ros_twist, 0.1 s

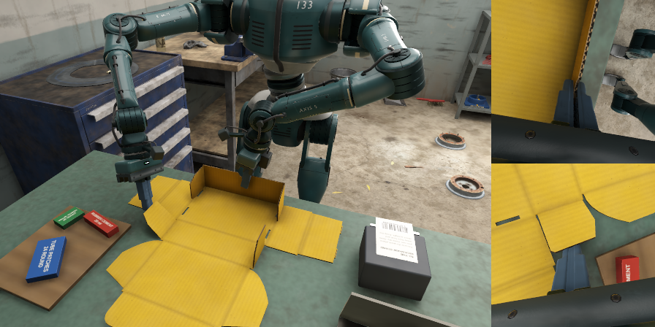R 577 -190 50, 31 26 -92, 95 -12 29, 0. L 400 4 50, 0 -21 -98, -100 2 0, 3. Base. Camera 1086 275 592, -78 -31 -55, -37 93 0

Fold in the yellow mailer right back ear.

right_twist: {linear: {x: 0.007, y: 0.066, z: 0.056}, angular: {x: -0.41, y: 0.31, z: 0.09}}
right_gripper: {position: 0.000}
left_twist: {linear: {x: 0.000, y: 0.000, z: 0.000}, angular: {x: 0.00, y: 0.00, z: 0.00}}
left_gripper: {position: 0.000}
cmd_vel: {linear: {x: 0.000, y: 0.000}, angular: {z: 0.00}}
